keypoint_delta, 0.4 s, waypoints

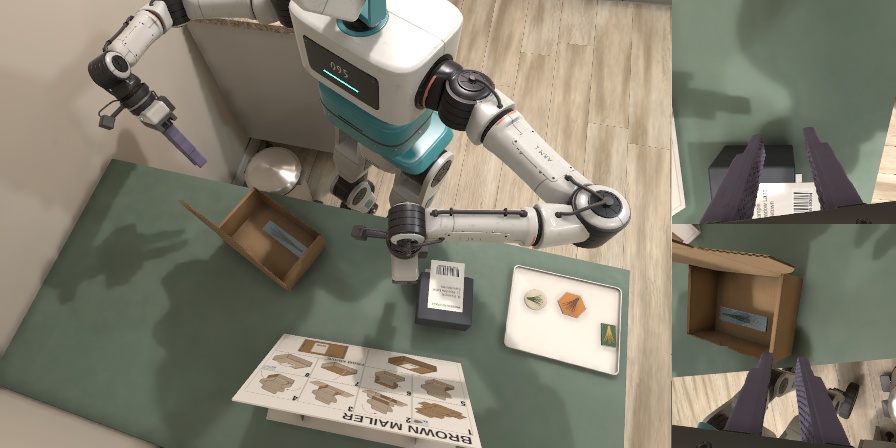R -431 821 537, 39 86 -32, -67 50 54, 24. L 45 903 269, -1 100 0, 3 0 100, 41. Base. Camera 1023, -10 91 39, 99 11 0

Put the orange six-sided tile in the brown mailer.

R500500500500500500500500500 L655498468480500496524500502 B500500500
